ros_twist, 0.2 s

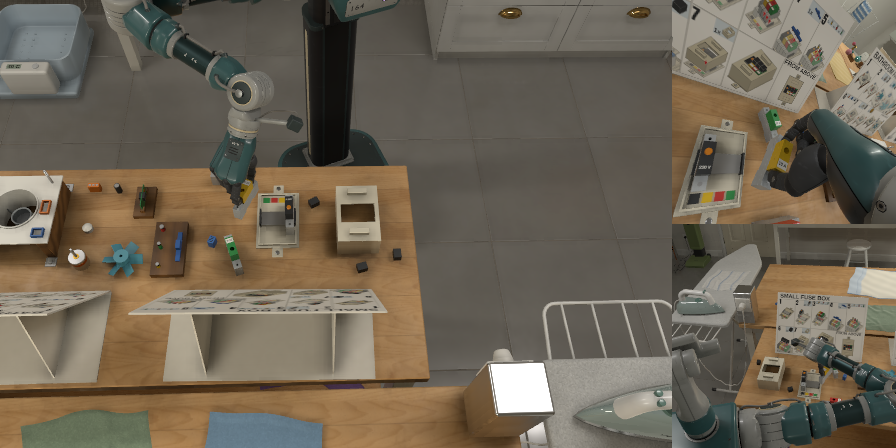R 414 -412 123, 0 0 -100, 70 -72 0, 25, tips 15 18 124, 16 73 125, 6 44 64, -10 41 58, -22 41 52. Base. Camera 1096 -512 1172, -44 21 -87, 38 92 2

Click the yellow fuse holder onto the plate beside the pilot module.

twist: {linear: {x: 0.079, y: 0.168, z: -0.056}, angular: {x: 0.00, y: -0.01, z: 1.12}}
gripper: {position: 0.011}
thumb: {thumb_x: 0.000, thumb_y: 0.000, thumb_z: 0.000}
index: {index_x: 0.000, index_y: 0.000, index_z: 0.000}
middle: {middle_x: 0.000, middle_y: 0.005, middle_z: -0.008}
ring: {ring_x: 0.001, ring_y: 0.005, ring_z: -0.004}
little: {little_x: 0.000, little_y: 0.000, little_z: 0.000}
cmd_vel: {linear: {x: 0.000, y: 0.000}, angular: {z: 0.00}}
